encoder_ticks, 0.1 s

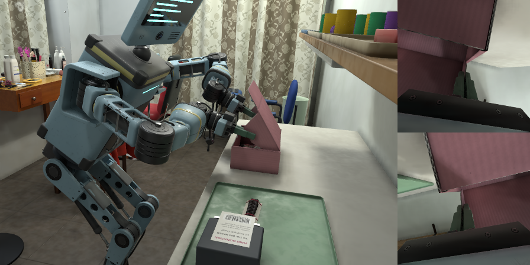R joints 109 37 -87 126 2 -90 88, 592 -125 127, 97 -1 -26, 1 100 0, 2. L joints 135 35 -109 125 26 -82 103, 592 123 129, 91 0 -42, 0 100 -1, 3. Torso joints 313. Base. Camera 652 -1235 484, -21 93 -31, 97 23 4
3284,2470,1059,3483,2075,1028,3048,2,3586,2444,812,3469,2338,1114,3225,3,313,0,0,2048

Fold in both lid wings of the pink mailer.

3271,2491,1026,3490,2002,1064,3047,3,3581,2453,776,3487,2266,1123,3231,3,313,0,0,2048
